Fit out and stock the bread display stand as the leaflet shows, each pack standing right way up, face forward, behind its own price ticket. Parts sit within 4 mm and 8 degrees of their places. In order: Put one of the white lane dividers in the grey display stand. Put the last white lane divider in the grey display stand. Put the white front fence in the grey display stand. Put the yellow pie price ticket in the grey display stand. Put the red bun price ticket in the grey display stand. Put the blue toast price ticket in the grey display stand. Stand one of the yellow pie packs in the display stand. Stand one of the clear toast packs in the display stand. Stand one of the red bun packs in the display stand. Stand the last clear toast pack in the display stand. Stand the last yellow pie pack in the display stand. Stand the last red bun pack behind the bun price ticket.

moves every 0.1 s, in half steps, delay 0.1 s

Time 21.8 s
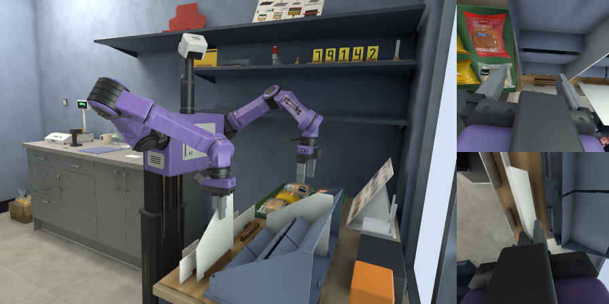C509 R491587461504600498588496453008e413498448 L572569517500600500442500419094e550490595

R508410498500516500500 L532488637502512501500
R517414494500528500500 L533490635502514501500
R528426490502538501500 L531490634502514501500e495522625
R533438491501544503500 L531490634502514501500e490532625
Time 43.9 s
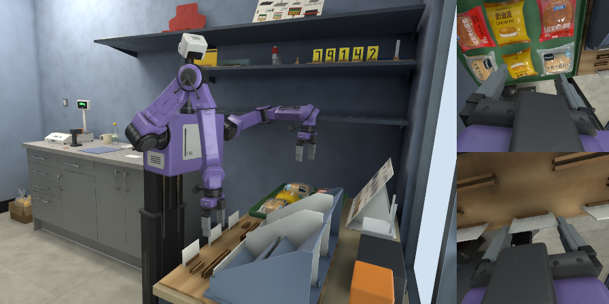C509 R486616496506600497453500412089e464479499 L588563582499600500426500433094e546513654

hold
R498488499
R497468501
R497448498
R498436492
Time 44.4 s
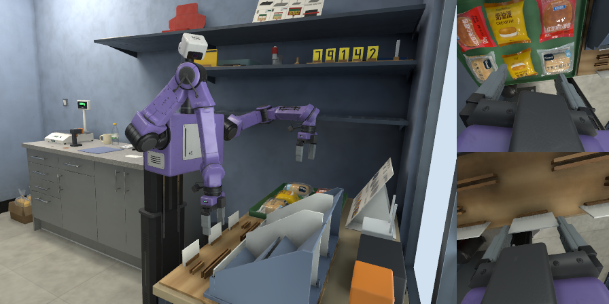C509 R486613496506600497453500412089e463478499 L589563582499600500426500433094e546513654

R504440468e425468438
R510452432501500503500e429486410
R518468398503500504500e437508392
R523480376503500506500
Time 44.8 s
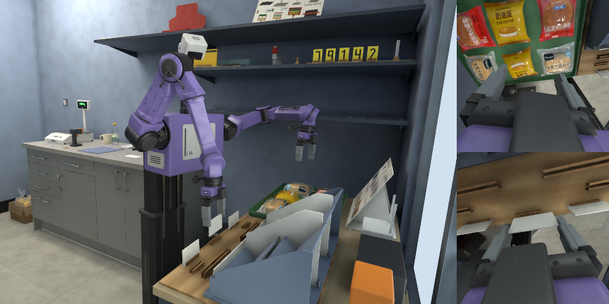C509 R486604489506600497453500412089e451472491 L588563582499600500426499433094e546513654

R525486365503500506500
R524486362501500507500
R524486362502500505500
R524488362500500504500
